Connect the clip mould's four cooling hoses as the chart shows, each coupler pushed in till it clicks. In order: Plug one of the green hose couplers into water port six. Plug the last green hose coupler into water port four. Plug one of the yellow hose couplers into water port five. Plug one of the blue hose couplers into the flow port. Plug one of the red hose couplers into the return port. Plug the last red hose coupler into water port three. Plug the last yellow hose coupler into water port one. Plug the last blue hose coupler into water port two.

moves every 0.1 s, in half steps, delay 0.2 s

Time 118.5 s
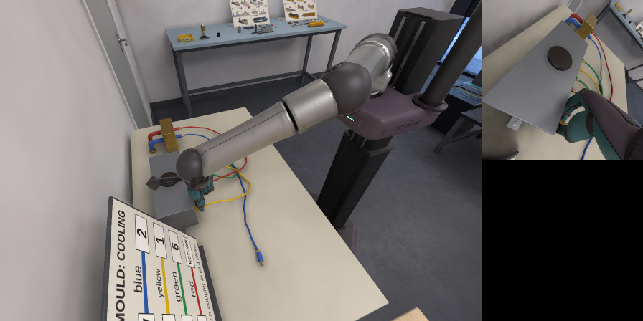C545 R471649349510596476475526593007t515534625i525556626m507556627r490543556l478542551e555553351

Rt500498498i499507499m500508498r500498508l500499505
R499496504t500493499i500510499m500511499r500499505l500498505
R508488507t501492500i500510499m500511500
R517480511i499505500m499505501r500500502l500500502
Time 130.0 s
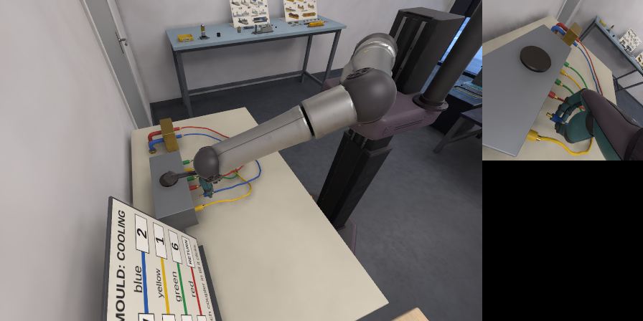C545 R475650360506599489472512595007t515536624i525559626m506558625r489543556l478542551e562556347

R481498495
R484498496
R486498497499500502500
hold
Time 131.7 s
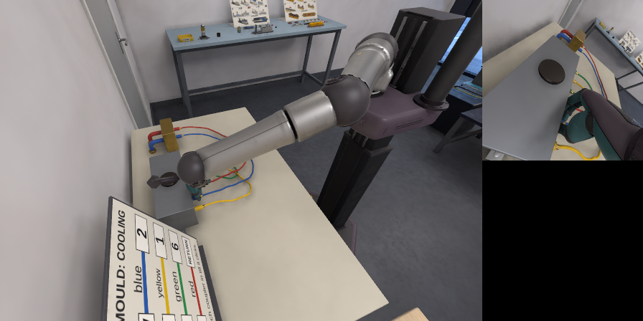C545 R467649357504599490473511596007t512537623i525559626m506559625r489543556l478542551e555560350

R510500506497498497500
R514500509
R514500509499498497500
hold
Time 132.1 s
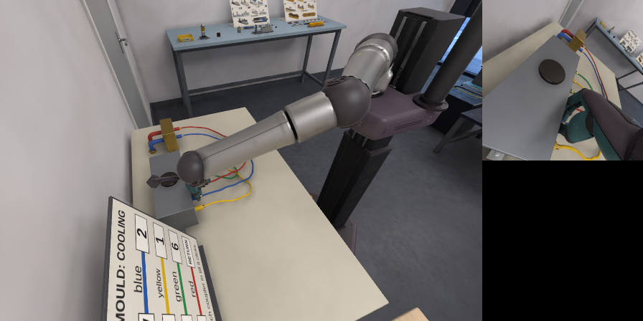C545 R467649358505599489473512596007t514537624i525559626m506558625r489543556l478542551e556560350

hold
hold
hold
R503500503i497488496
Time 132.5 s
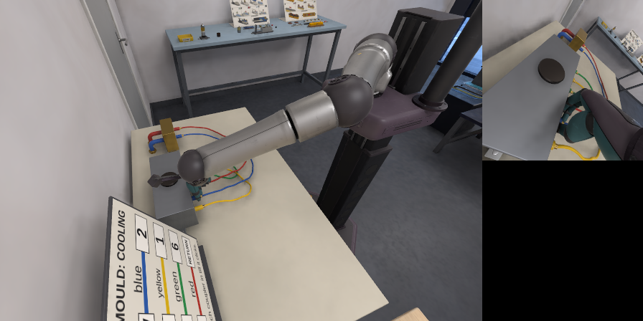C545 R468649358505599489472512595006t516536624i525559626m506557625r489543556l478542551e557559349

R497498501500500500500t501513495i497493497m499495497r500499502l500499501
Rt499501499i499501499m500503500r500498506l501499503
R499496502t499492500i500507499m500509500r501497507l501498507
R509490505t500490501i500507500m500510501r500498507l501499504
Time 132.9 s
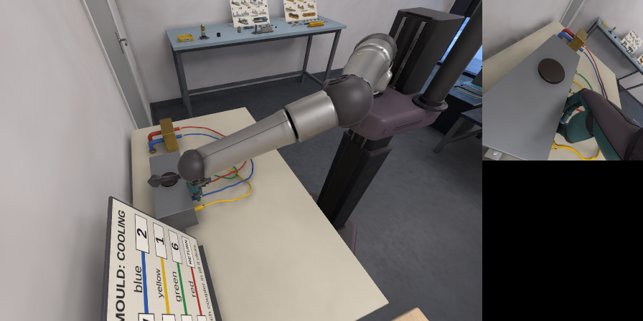C545 R468649358505599489472512595008t515536624i524560625m506558625r490542558l478541552e557559349

R520480510t500491501i500506501
R534470513t500496500i500502500m500503500r500500502l500500502
R547462518r500500502
R558454522499498502500
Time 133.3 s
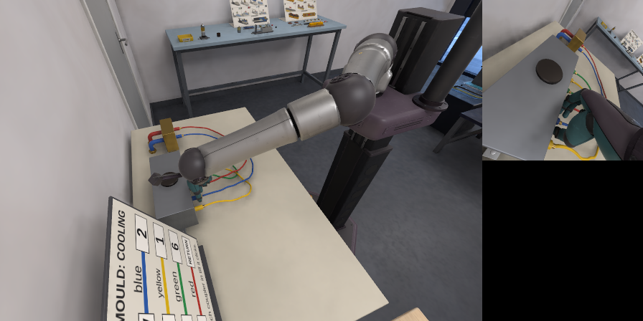C545 R470647359505599489472512595026t515526625i524567626m506567625r490540565l479540557e559557348

R568454528499496502500m500499500l500500501
R572460530499492502500
R570472529499490502500
R559490525499490502500l501500501
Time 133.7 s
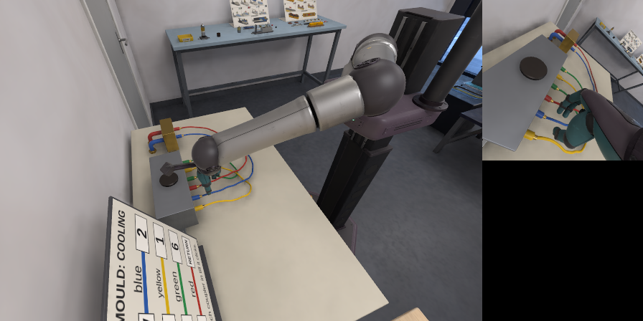C545 R479641362504599488470512595025t515526624i524567625m506567625r490540566l478540559e568548345

R546504520501492503500
R529508513
hold
R507502505500498500500
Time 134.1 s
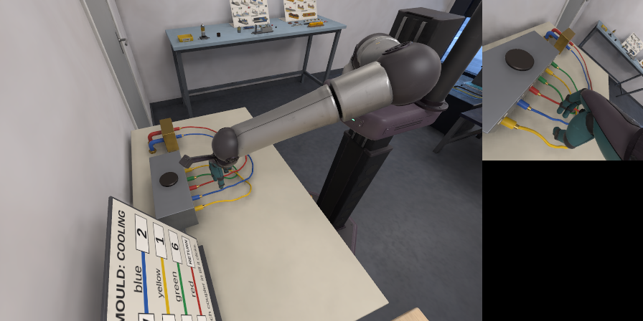C545 R487640365504599489466512593025t515526624i524567625m506566625r490540566l479540559e575543343

hold
hold
hold
R503484503
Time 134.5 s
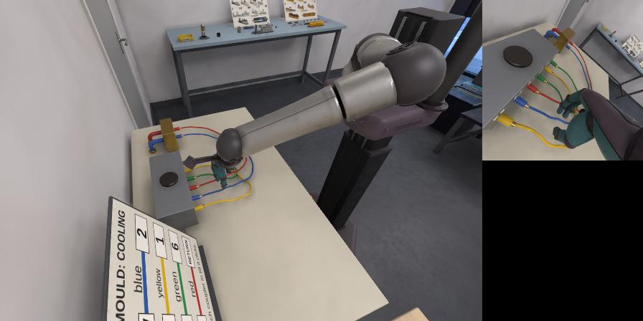C545 R488640365504599489465512593025t515526624i524567625m506566625r490540566l479540559e576543343

R505470504
R510448506e522474500
R518434509502498501500
R535422515504492501500
R550420519506486502500
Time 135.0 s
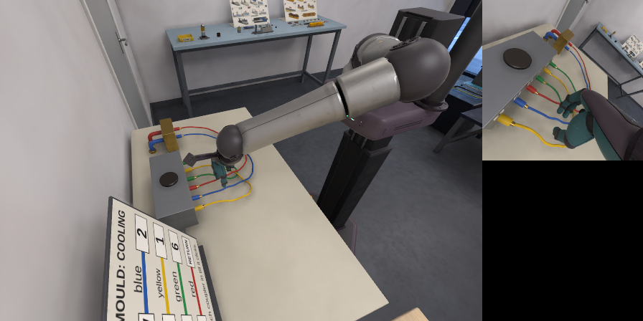C545 R488636365504599489465512593025t515526624i524567625m506566625r490540566l479540559e578540343

R571430527509478504500
R582446531511472504500
R584466532513470505500
R577484529512472507500
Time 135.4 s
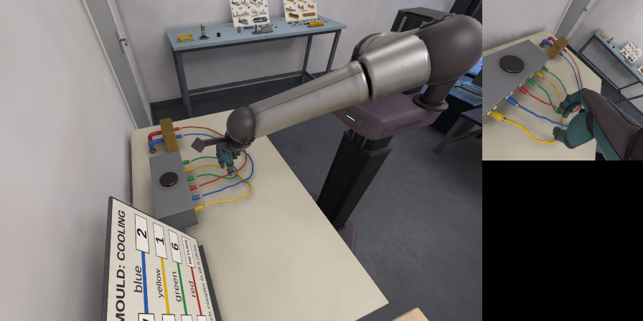C545 R496624368503600492458508590025t515526624i524567625m506566625r490540566l479540559e590530343

R562498524510478506500
R548508520507482505500
R531508514
R516506508502494501500
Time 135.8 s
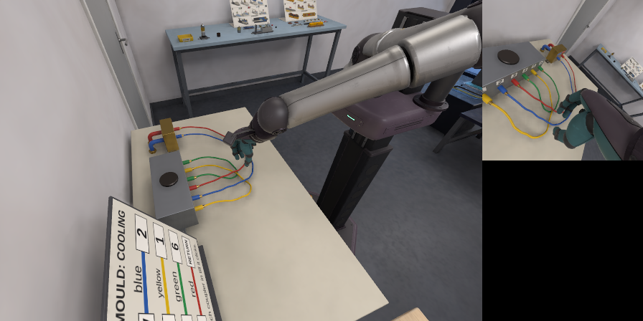C545 R507622372501600499445502584025t515526624i524567625m506566625r490540566l479540559e602527343

R507502505
hold
hold
hold
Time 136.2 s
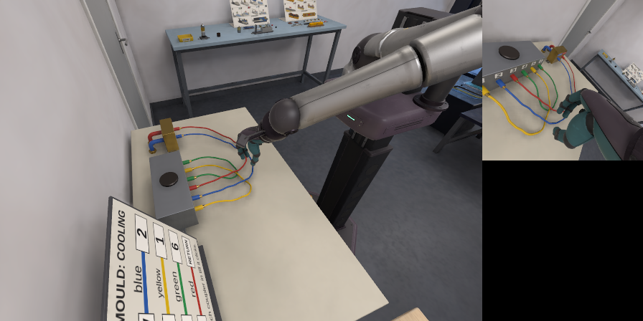C545 R510623373500600500442500581025t515526624i524567625m506566625r490540566l479540559e604527344

hold
hold
hold
hold
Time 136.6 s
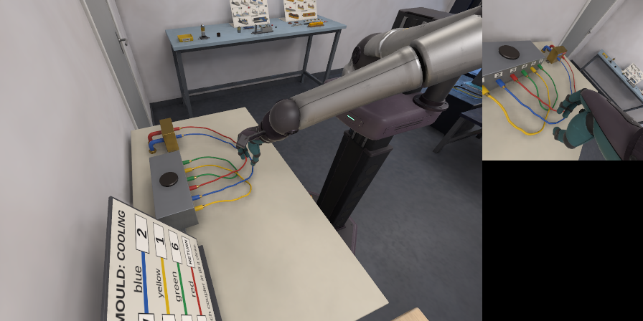C545 R510623374500600500442500581025t515526624i524567625m506566625r490540566l479540559e604527343

hold
hold
hold
hold
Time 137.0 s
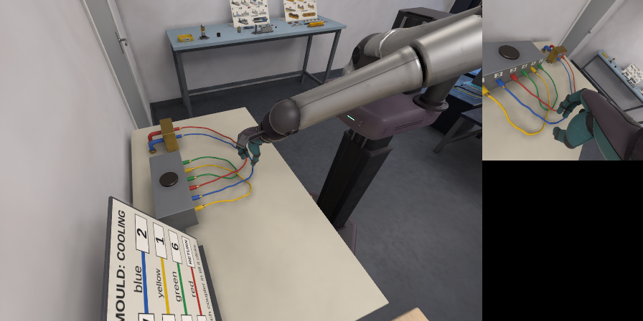C545 R510623374500600500442500581025t515526624i524567625m506566625r490540566l479540559e604527343

done
